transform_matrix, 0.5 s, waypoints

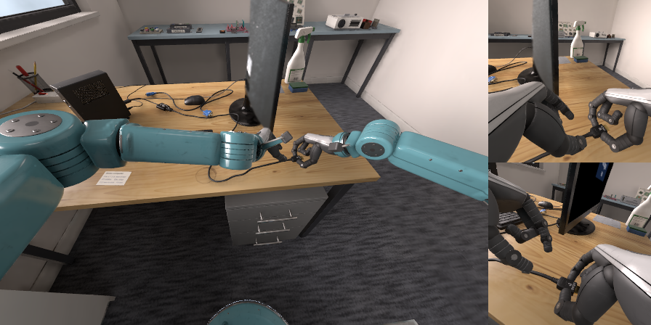R 561 -214 40, -3 47 -88, 100 8 1, 7, tips 19 31 107, 19 61 109, 7 45 62. L 557 -156 88, 3 -68 -73, -100 -4 0, 20, tips 15 -22 124, 16 -71 126, 6 -43 74. Base. Camera 222 -8 441, 65 -7 -76, -10 -99 0
right matrix: -0.073 0.997 -0.030 0.561 0.877 0.078 0.473 -0.214 0.474 0.009 -0.880 0.040; gripper: 0.007; thumb: 0.019 0.031 0.107; index: 0.019 0.061 0.109; middle: 0.007 0.045 0.062
left matrix: 0.029 -0.999 0.027 0.557 -0.730 -0.040 -0.683 -0.156 0.683 0.001 -0.730 0.088; gripper: 0.020; thumb: 0.015 -0.022 0.124; index: 0.016 -0.071 0.126; middle: 0.006 -0.043 0.074
base: 0.000 0.000 0.000

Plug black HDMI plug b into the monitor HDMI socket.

right matrix: -0.073 0.997 -0.030 0.561 0.877 0.079 0.474 -0.213 0.474 0.009 -0.880 0.040; gripper: 0.000; thumb: 0.019 0.040 0.102; index: 0.020 0.050 0.103; middle: 0.006 0.045 0.062
left matrix: 0.029 -0.999 0.026 0.557 -0.730 -0.040 -0.683 -0.156 0.683 0.001 -0.730 0.088; thumb: 0.015 -0.022 0.125; index: 0.015 -0.072 0.126
